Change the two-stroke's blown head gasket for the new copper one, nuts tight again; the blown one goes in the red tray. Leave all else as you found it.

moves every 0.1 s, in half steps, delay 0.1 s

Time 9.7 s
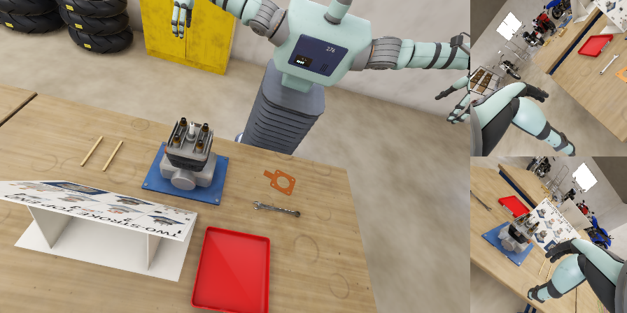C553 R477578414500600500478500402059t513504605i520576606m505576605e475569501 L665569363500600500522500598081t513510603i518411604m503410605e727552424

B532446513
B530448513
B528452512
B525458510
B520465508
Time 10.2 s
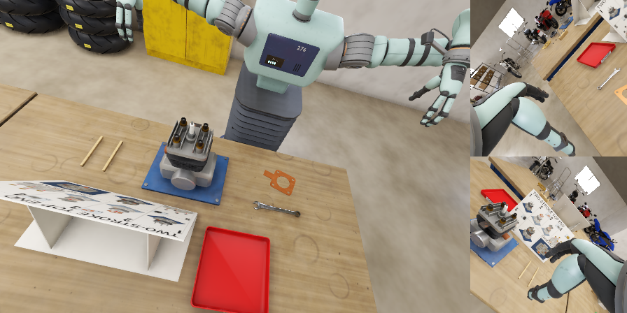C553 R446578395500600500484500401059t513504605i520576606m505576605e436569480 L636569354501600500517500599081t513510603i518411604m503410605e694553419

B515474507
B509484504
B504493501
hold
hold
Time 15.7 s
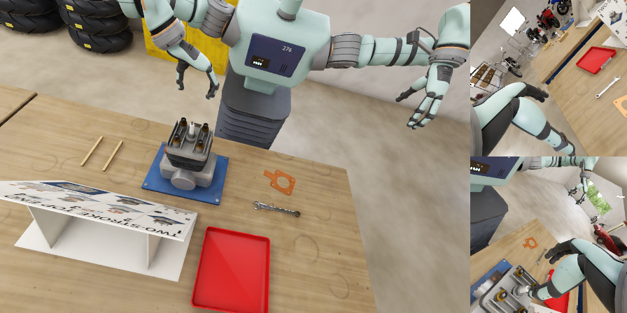C553 R495585355502600500599498486050t513507605i520571606m505570605e435556417 L628569351500600500515500599081t513510603i518411604m503410605e686553417

R493512503499500498500t500509500i500489500m500495500
Rt500509500i500494500m500495500
R503496503t500504500i500495500m500497500
Rm500499500
Rt500506498i500496499m500497499
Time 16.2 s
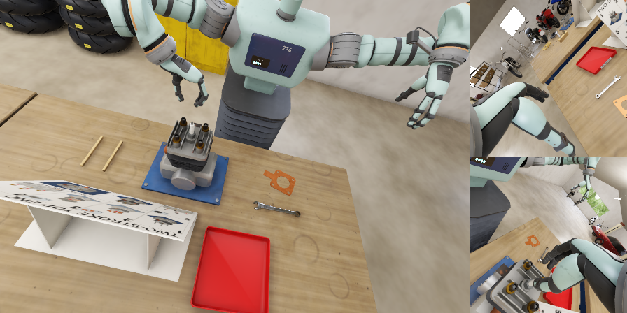C553 R492591355504600499599496486026t513520605i520558606m505558605e433558420 L628569351500600500515500599081t513510603i518411604m503410605e686553417

Rt500502500i500499500m500499500
hold
Ri500501500
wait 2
R499502503
R489528505500500496500
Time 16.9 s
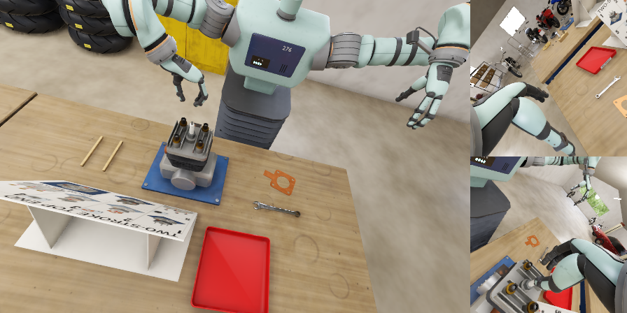C553 R492591355504600499599496486022t513522605i520556605m505557605e433559420 L628569351500600500515500599081t513510603i518411604m503410605e686553417

R478552505499500494500
R480546504499500492500
R491528504498500490500
R497512503497500493500
hold
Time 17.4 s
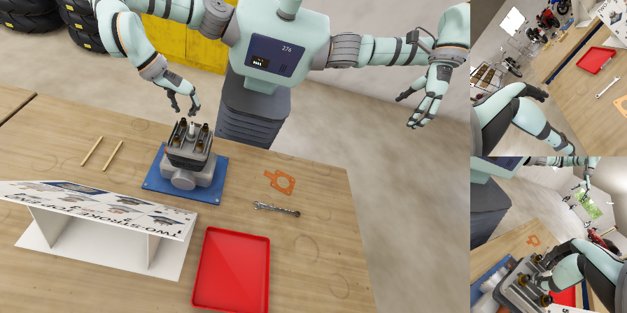C553 R489602356511599498598489486022t513522605i520556605m505557605e431563423 L628569351500600500515500599081t513510603i518411604m503410605e686553417

hold
R502508504
R502522505
R504534505502500499500
R502540505e500510496
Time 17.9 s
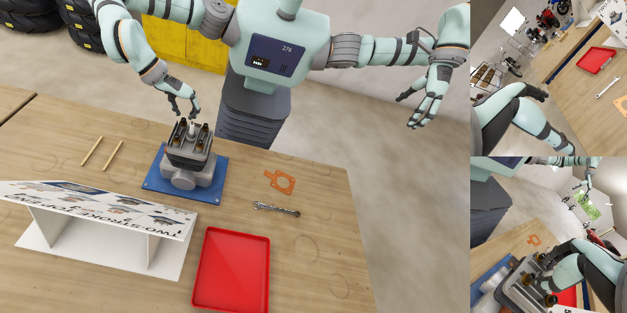C553 R489605356512599498598488486022t513522605i520556605m505557605e430564423 L628569351500600500515500599081t513510603i518411604m503410605e686553417

R502534504e500506496
R501522502
R501510502
Rt500501499
Rt500501499
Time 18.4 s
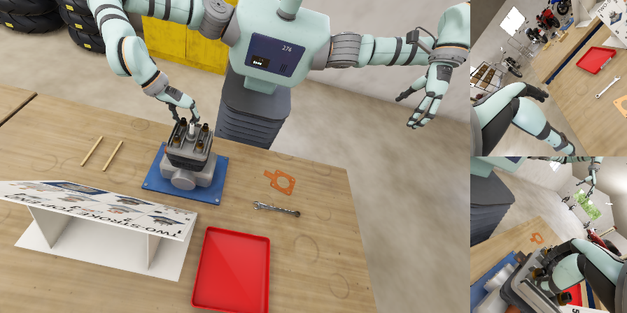C553 R489612356512599498598488486023t513521605i520556605m505557605e430566423 L628569351500600500515500599081t513510603i518411604m503410605e686553417

hold
Ri500497500m500497500
R503500503501498502500t500499500i500495500m500495500
R503500503500498504500i500495500m500495500
R503500501500498504500i500495500m500495500
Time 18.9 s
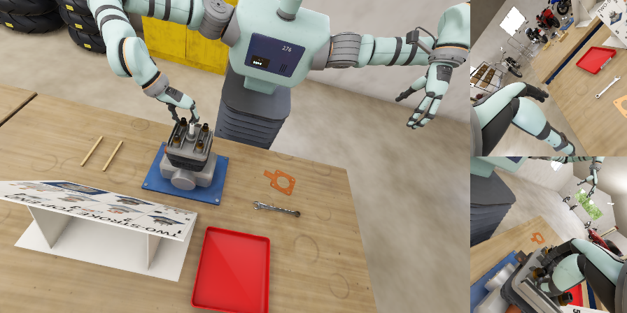C553 R490613356511599499599489486020t512520604i520553605m505553605e430566423 L628569351500600500515500599081t513510603i518411604m503410605e686553417

R503498501500498504500i500495500m500495500
R503496501501498506500i500495500m500495500
R503496503501496506500i500494500m500495500
R502498504502486504500i500499500m500495500
R501498502502470504500t500503500i500498499m500499500
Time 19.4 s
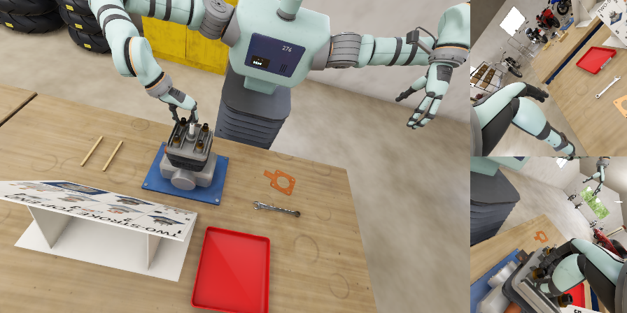C553 R490613356505600500600495493015t512518604i520547606m505545606e431565420 L628569351500600500515500599081t513510603i518411604m503410605e686553417

R500498500498438505500t501507499i499496498m500499499
R500498500498410505500t501511498i499494498m500498498
R503498501499398507500t501511498i498492498m500497498
R501500502498396505500t500506499i498493498m500499499
R499500503497396503500i499494498
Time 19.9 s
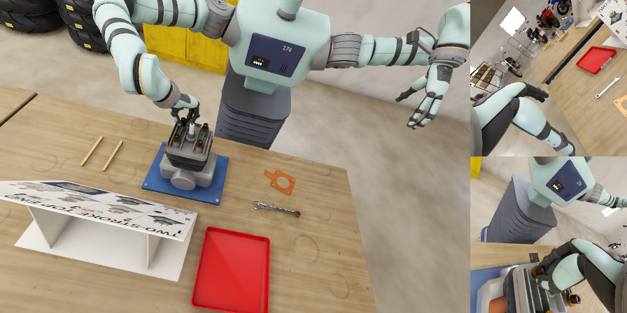C553 R490612356501600500580499560007t513526604i520548606m505543604e439565406 L628569351500600500515500599081t513510603i518411604m503410605e686553417

R496502502497396503500
R494502501497396503500t500503499i499493498m500498500e560454454
R494502501495396502500t500504499i499493498
R493504499495396502500t500504499i499491497m500497499
R490506498494394501500t500504499
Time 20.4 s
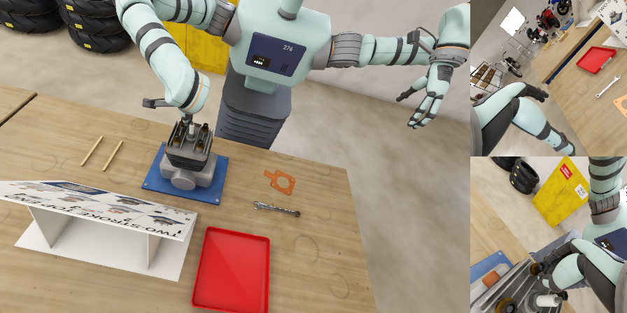C553 R491612357501600497484503599002t513530602i521549607m505541603e456552393 L628569352500600500515500599081t513510603i518411604m503410605e686552417

R490506493496394500500t500503499i498489496
R491506489498394501500
R494506487499394503500
R499506487500394504500
R501506488502392504500
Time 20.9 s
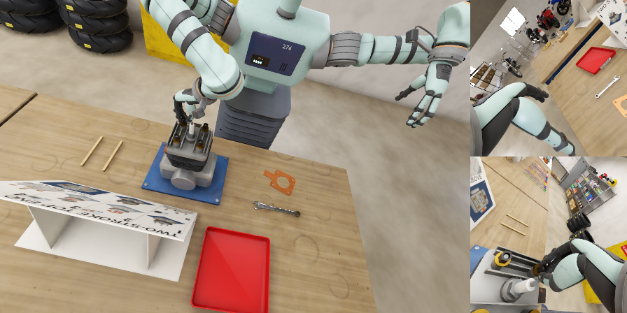C553 R489612358502600499408503540002t512531602i521550607m505540603e461541395 L627569352500600500515500599081t513510603i518411604m503410605e685552417

R502506490502392504500
R504506489499394503500
R506504489498394501500
R506504489500394500500
R509504490500394500500
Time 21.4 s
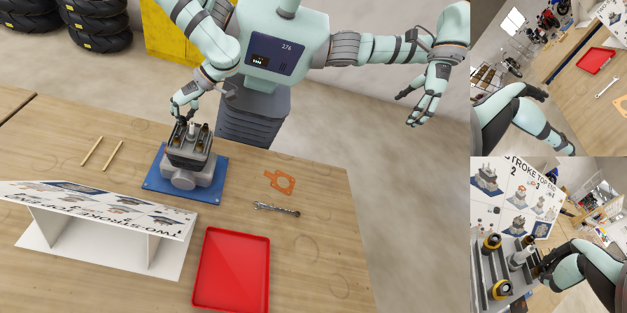C553 R488612358499600500417499444001t511529602i521548606m505539602e452537406 L627568352500600500515500599081t513510603i518411604m503410605e686552417

R513504490500394500500i498490497
R514504492498394501500
R515504494494394501500
R516502497494400501500
R515502500496438500500
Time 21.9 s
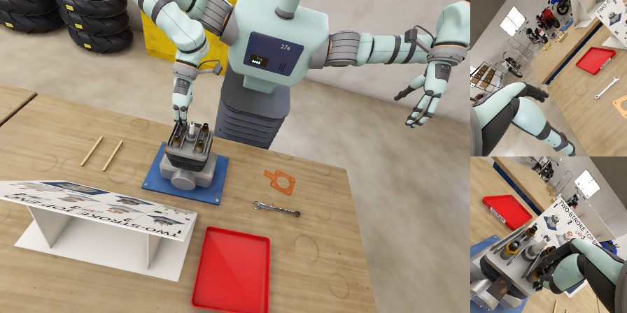C553 R488612356500600496492496400001t510526603i521545605m505536600e437544423 L627569352500600500515500599081t513510603i518411604m503410605e686552417

R516502502497478499500
hold
hold
R511498506497500499500t503506499i499496499m500503502
R506496508495502498500t501502500i500499500m500501501
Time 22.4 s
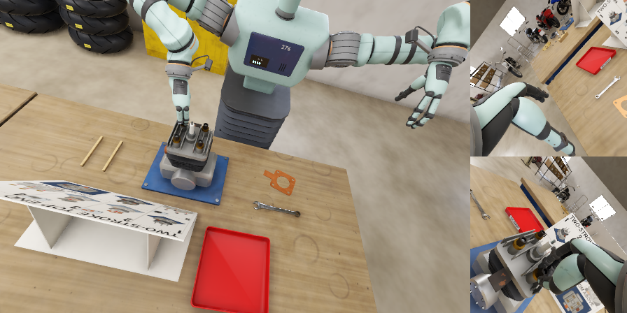C553 R488612356500600494510494401001t510526603i521544605m504535600e434547430 L627569351500600500515500599081t513510603i518411604m503410605e686552418

R506496508493502499500t500499500i500500499m500500499
R507496506494504501500t500498500i499500499m500501499
R507496506497516499500t500497500i499501499m500502499
R508496503504532498500t500497500i499502500m500502500
R507496501510564498500t500494500i500506499m501509501
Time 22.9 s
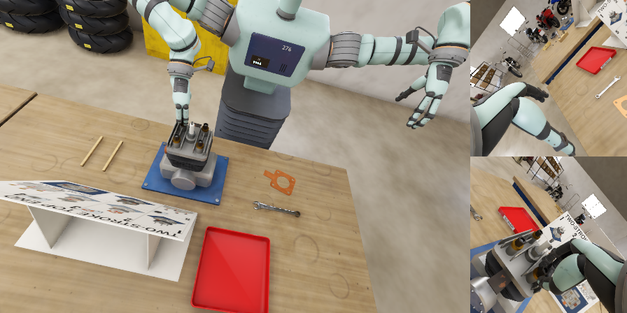C553 R488612357500600491497491400007t510523603i521548605m504538600e434547429 L627569351500600500515500599081t513510603i518411604m503410605e686552418

R509496500514594496500t502495501i500511500m501517504e556458410
R508496499511606495500t502498501i500511499m501521504e574452404
R506496499505610498500t502501501i499506500m501519504e576464410
R503496501504610498500t501503500i499500500m500508502
R499498503501610497500m500499501
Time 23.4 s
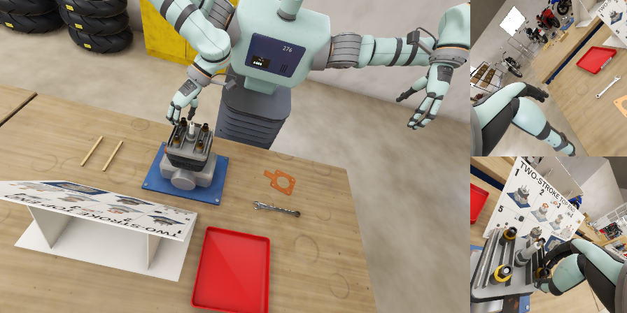C553 R489612357500600500415500447027t512520604i520558605m506562605e451538407 L628569351500600500515500599081t513510603i518411604m503410605e686553417

R498498505499610498500m500495500
R498498505501610497500
R499498503500610496500
R501498502498608496500
R499500503498608496500
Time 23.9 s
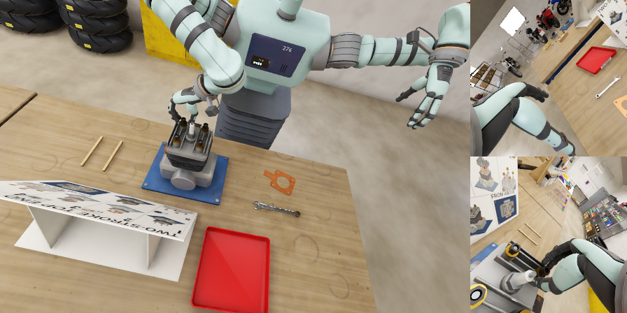C553 R489612357503600499408504539022t512522604i520557605m506557605e460540397 L628569351500600500515500599081t513510603i518411604m503410605e686553417

R499500503499608498500
R497498503500606500500
R497498503501606502500
R499500503504608500500
R499500503506608499500
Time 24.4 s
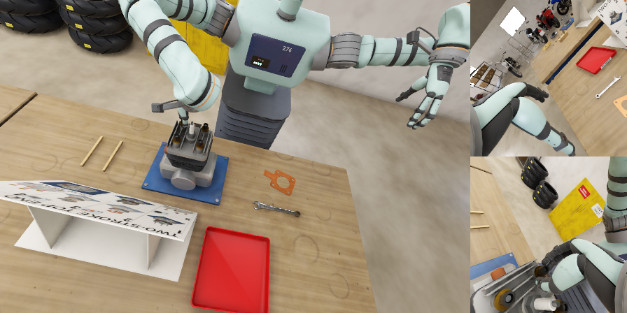C553 R489612357500600496488504599022t512522604i520557605m506557605e456551393 L628569351500600500515500599081t513510603i518411604m503410605e686553417

R498498501504606498500
R496498502503608497500
R497498503503608497500
R497498503502608495500
R497498503502608490500
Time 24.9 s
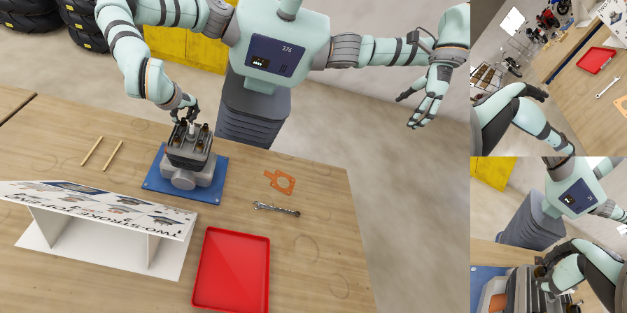C553 R489612357501600502586498551022t512522604i520557605m506557605e438566407 L628569351500600500515500599081t513510603i518411604m503410605e686553418

R497498503502608486500
R497498503498608481500
R498498505493608479500
R499498507493598484500
R501498506493588490500
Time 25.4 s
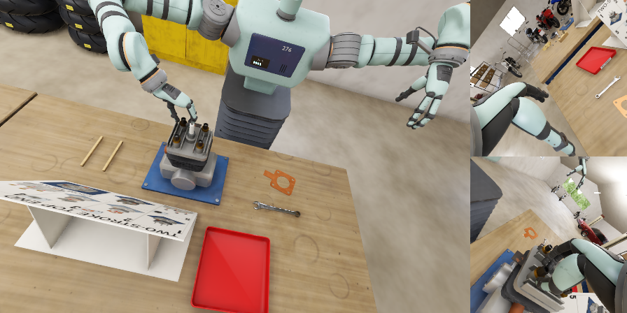C553 R488612357515599493588484454022t512522604i520557605m506557605e427565433 L628569351500600500515500599081t513510603i518411604m503410605e686553417

R504496505492568492500
R505494502493532494500
hold
R501498502
hold
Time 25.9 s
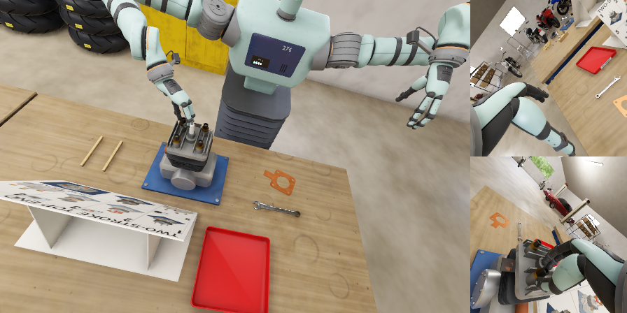C553 R489612357515598486569479430022t512522604i520557605m506556605e427562439 L628569351500600500515500599081t513510603i518411604m503410605e686553417

R502496504501500502500t501503500i500496500m500495500
R502496504502502505500
R503496501505502507500t500503500i500496500m500495500
R503498501507500506500t500503500i500496500m500495500
R501498502507500506500t500503500i500496500m500495500
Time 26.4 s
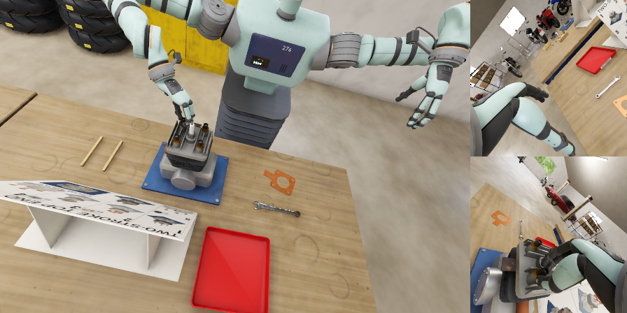C553 R489612357511599488569484429014t513525604i520553605m506551605e427562438 L628569351500600500515500599081t513510603i518411604m503410605e686553417

R500496500505498507500t500503500i500496500m500495500
R500496500505492507500t500504500i500496500m500499499
R501498502503480503500t500499500i500496500m499500499
R501498502502458504500t500501500i500499500m499498499
R500498500502426505500t500505499i500499499m499496499e510512448
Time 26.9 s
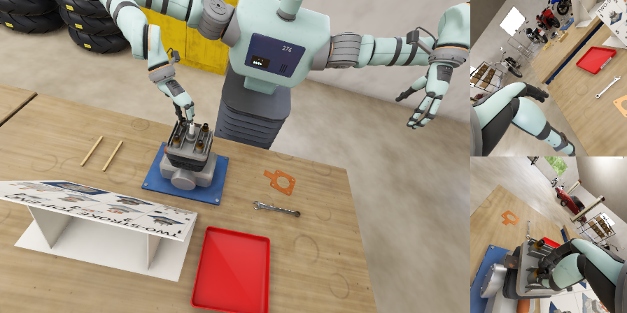C553 R489612357507600494581491442010t513526605i520547606m505549605e428563433 L628569351500600500515500599081t513510603i518411604m503410605e686553417

R500498500503404507500t500510497i499497498m500494498
R502498499501394508500t500511497i499495498m500494498
R502496499501390508500m500495498
R503496501500390509500i499494498m500496499
R502496504499392507500
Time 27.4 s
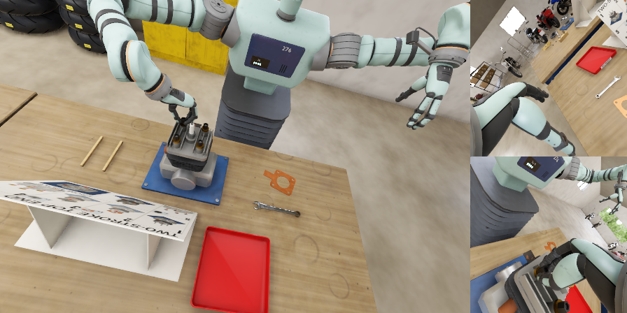C553 R489612357502600500593498537006t513529604i520549605m505545605e436567411 L628569351500600500515500599081t513510603i518411604m503410605e686553417

R502496504499392507500i499493497m500497499
R501498502498390505500
R501498502497390503500
R499496503495392504500e558444459
R499496503493392505500
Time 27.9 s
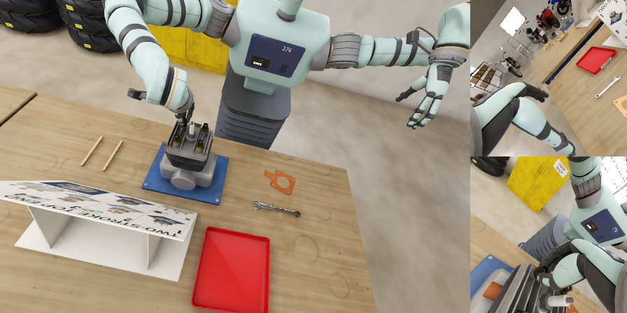C553 R489612357501600499524501597005t513529604i521549605m505545605e448561397 L628569351500600500515500599081t513510603i518411604m503410605e686553417

R498496501493390503500
R498496501496390502500
R497496499496390502500
R497496499499390503500
R497496499500390504500
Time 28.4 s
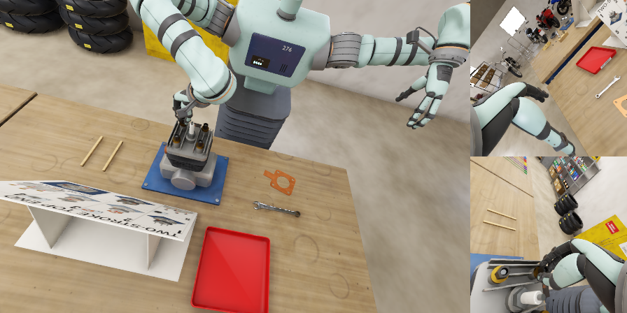C553 R489612357504600497428505570005t513529604i521549605m506546605e459546394 L628569351500600500515500599081t513510603i518411604m503410605e686553417

R499496498501390506500
R499496498501388506500
R499496498500390504500
R501496497497390503500
R501496497496390502500
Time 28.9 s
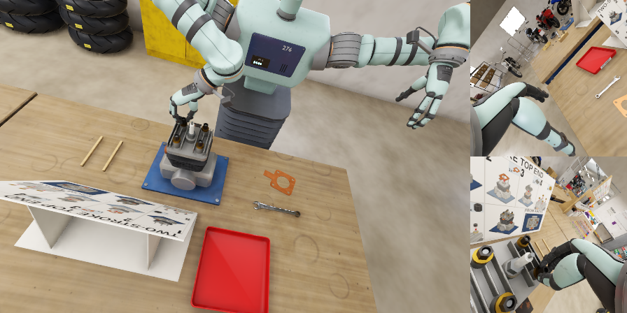C553 R489612357500600501404500472005t512529604i521549605m505546605e457537401 L628569351500600500515500599081t513510603i518411604m503410605e686553417

R502496499498390501500
R502496499498390501500t503509497i498493498
R503496501496390500500
R503496503491390500500
R502496504491408500500
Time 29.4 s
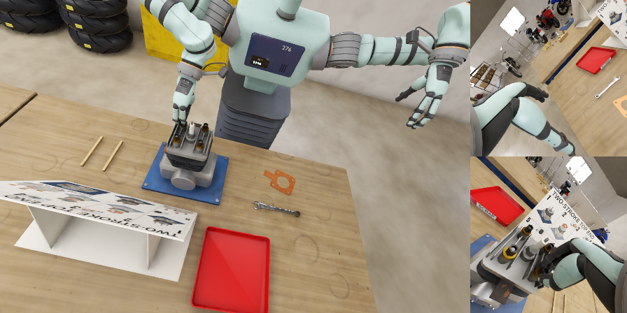C553 R488612357499600498478498403006t511528604i520547605m505546605e439542421 L627569351500600500515500599081t513510603i518411604m503410605e686553417

R503496501494452501500
R504496500497486499500
Rt503509497i498494498m500498499
Rt503510497
Rt502506498i499496498m500499499
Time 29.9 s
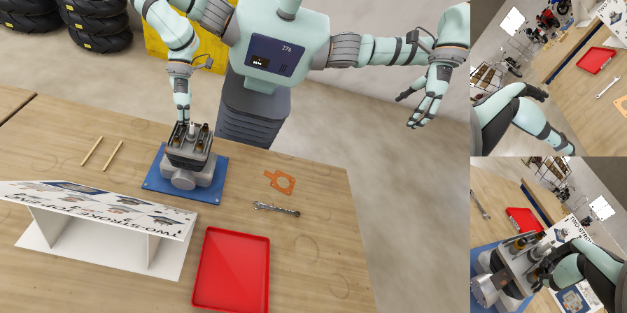C553 R488612357500600494510494401006t512528604i519548605m505545605e433548431 L627569351500600500515500599081t513510603i518411604m503410605e686553417

R503496503496502500500t500501500i501499500m500499500
R503496503493504499500t500499500i501501500m500501500
R502498504493504499500t500499500i500502500m500502500
R502498504496508500500t500498500i500502500m500502500
R503496503500520500500t500498500i500503500m500503500
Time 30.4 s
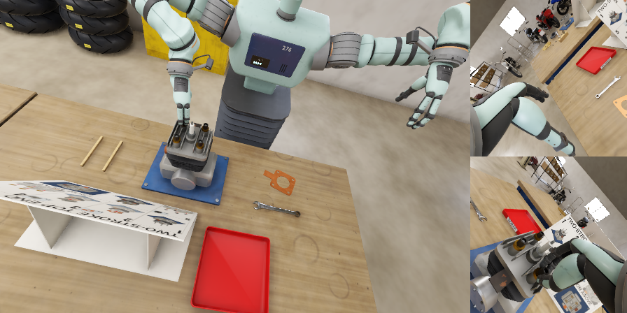C553 R489611357500599489507489401010t511525604i520549605m505548605e433548432 L628569351500600500515500599081t513510603i518411604m503410605e686553417

R503498501506540499500t501494500i500507500m500510500
R502498499512574497500t501496500m500511499e540466428
R502498499512600497500t501499500m500507500
R500496500510608498500m500502500
R500496500505610498500
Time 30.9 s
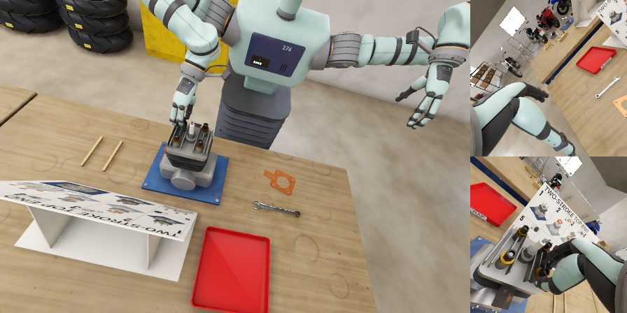C553 R489612357499600498447498415023t512522604i520556605m505558605e440542418 L628569351500600500515500599081t513510603i518411604m503410605e686552417

R501496502502610499500m500499500
R500498504502610499500
R497498503501610497500
R499498503499610498500
R499498503498610496500
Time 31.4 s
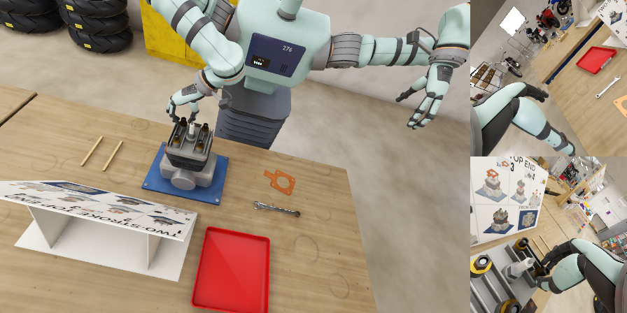C553 R489611357502600499401502515021t512522604i520556605m505557605e458541397 L628569351500600500515500599081t513510603i518411604m503410605e686552417

R497498503498608496500
R498498505498608496500
R500498504499608498500
R499498503500606500500
R498498501503606501500
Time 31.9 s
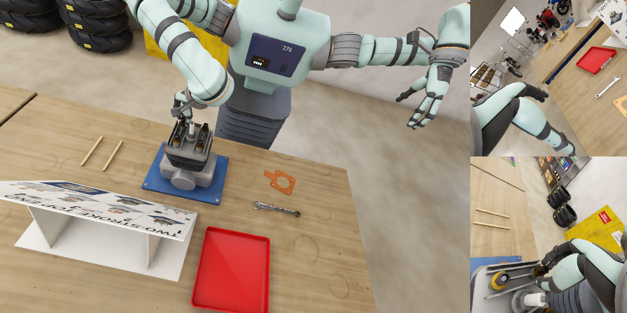C553 R489611357502600496455505589021t512522604i520556605m505557605e458548393 L628569351500600500515500599081t513510603i518411604m503410605e686553418

R498498501504608500500
R499500503504608498500
R497500503504608498500
R497498503503608497500
R497498503502608495500
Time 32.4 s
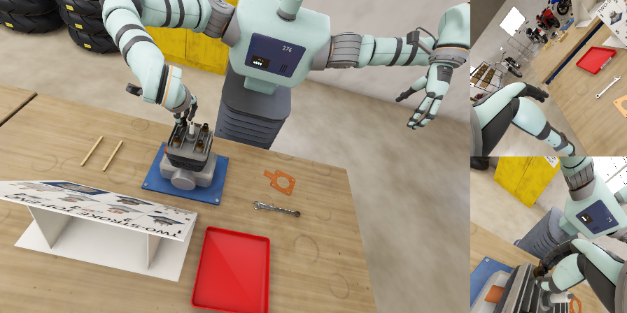C553 R489612357499600500555501584021t512522604i520556605m505557605e446563398 L628569351500600500515500599081t513510603i518411604m503410605e686553418

R497498503503608492500e446526570
R496498502501608488500
R499498503500608485500
R498498505497608479500
R498496505493604479500
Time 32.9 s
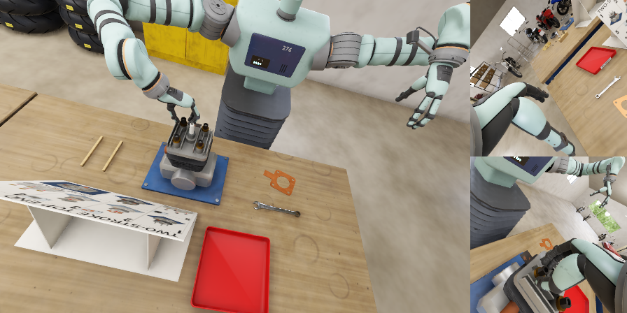C553 R489612357509600500599491495021t512522604i520556605m505557605e431569418 L628569351500600500515500599081t513510603i518411604m503410605e686553418

R500496504492596486500
R501498506492588491500
R504496505492556492500
R506494504496520495500
hold
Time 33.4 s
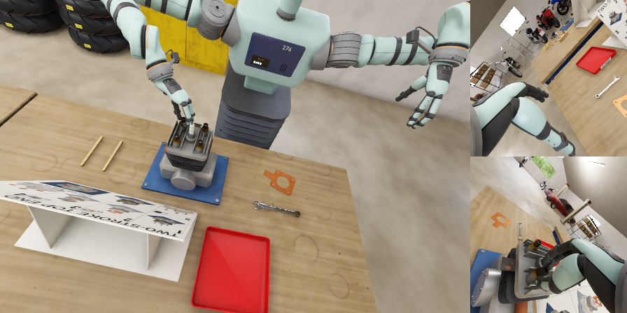C553 R488611357514598485568480430021t512522604i520556605m505557605e427563440 L628569351500600500515500599081t513510603i518411604m503410605e686552417

hold
hold
hold
Re497520497
Re496530495
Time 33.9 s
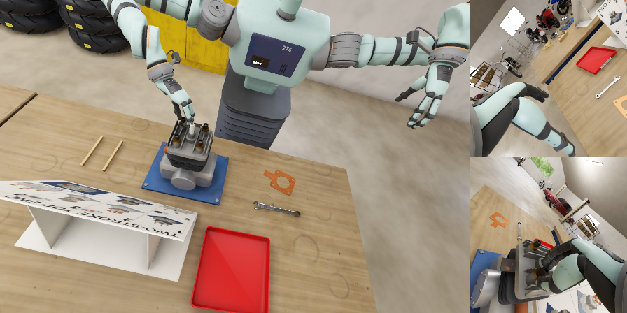C553 R489611357514598485569479430021t512522604i520556605m505557605e426564440 L628569351500600500515500599081t513510603i518411604m503410605e686553417

Re496532495
Re494542496
R501498502e493548494
Re496552495
Re496560495
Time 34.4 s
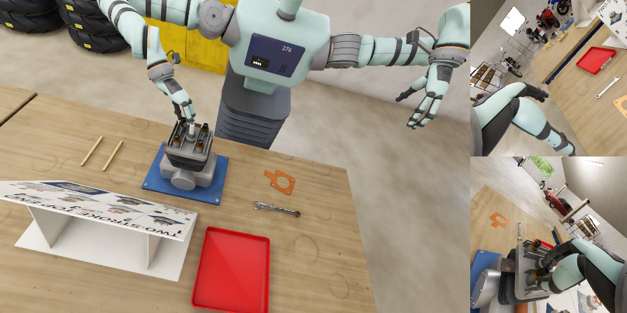C553 R489612357514598485569479430021t512522604i520556605m505557605e425573440 L628569351500600500515500599081t513510603i518411604m503410605e686553417

Rt500501500i500499500m500499500e499566492
R501496502503516503500t500504500i500496500m500495500e499540494
R505498502505534507500t500504500e505554482
R504498500506544508500t500504500i500495500m500495500e530632450
R500496500510554507500t500504500i500495500m500495500e555662426
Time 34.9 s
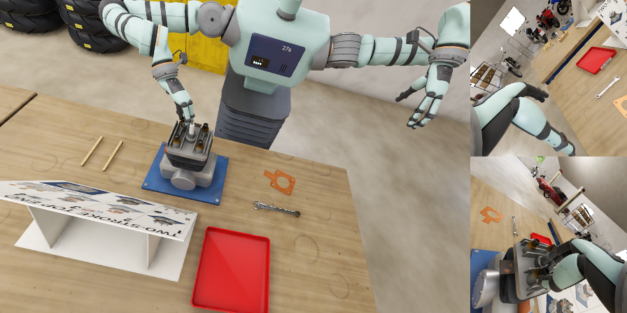C553 R489612357509599486557483419015t512525604i520553605m505552605e425588437 L628569351500600500515500599081t513510603i518411604m503410605e686553417

R500496500511548504500t500499500i500495500m500495500e554606430
R504496500511524504500i500495500m500495500
R504496500i499500500m500495500
Rt501504499i499499499m500499499
R500496504501492502500t501508499i499498499m500499499
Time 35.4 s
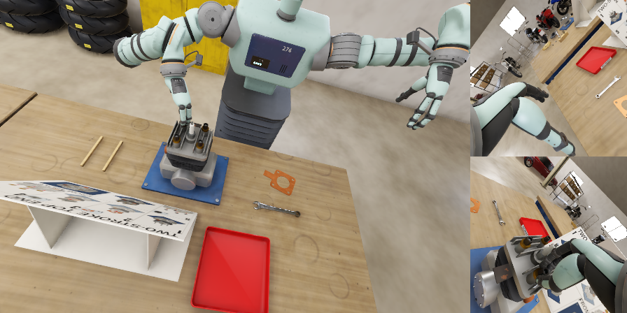C553 R489612357503600492533491406010t512525604i520548605m506546606e434610424 L628569351500600500515500599081t513510603i518411604m503410605e686553417

R500498504498478501500t501507499
R501498502497456499500t500505499m500497498
R501498502499422498500t500505499i500496499e508512494
R500498500500398500500t500506498m499496498
R500498500502392504500t500508498
